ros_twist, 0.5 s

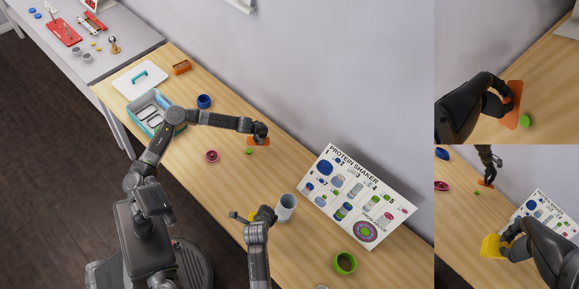R 460 -76 208, 3 12 -99, 81 57 9, 9, tips 14 32 124, 24 54 125, 6 58 126, -10 43 56, -22 42 51. L 658 327 108, 0 1 -100, -96 -26 -1, 10, tips 15 -32 124, 24 -56 125, 7 -58 125, -10 -43 56, -22 -42 51. Base. Camera 144 -410 1435, 19 50 -84, 93 -36 0

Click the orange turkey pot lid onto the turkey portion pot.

right_twist: {linear: {x: 0.001, y: -0.001, z: 0.000}, angular: {x: 0.01, y: 0.00, z: 0.00}}
right_gripper: {position: 0.000}
right_thumb: {thumb_x: 0.003, thumb_y: 0.001, thumb_z: -0.002}
right_index: {index_x: 0.000, index_y: 0.000, index_z: 0.000}
right_middle: {middle_x: 0.000, middle_y: 0.000, middle_z: 0.000}
right_ring: {ring_x: 0.000, ring_y: 0.000, ring_z: 0.000}
right_little: {little_x: 0.000, little_y: 0.000, little_z: 0.000}
left_twist: {linear: {x: 0.001, y: 0.000, z: 0.001}, angular: {x: 0.01, y: 0.00, z: 0.00}}
left_gripper: {position: 0.000}
left_thumb: {thumb_x: 0.000, thumb_y: 0.000, thumb_z: 0.000}
left_index: {index_x: 0.000, index_y: 0.000, index_z: 0.000}
left_middle: {middle_x: 0.000, middle_y: 0.000, middle_z: 0.000}
left_ring: {ring_x: 0.000, ring_y: 0.000, ring_z: 0.000}
left_little: {little_x: 0.000, little_y: 0.000, little_z: 0.000}
cmd_vel: {linear: {x: 0.005, y: 0.109}, angular: {z: 0.090}}
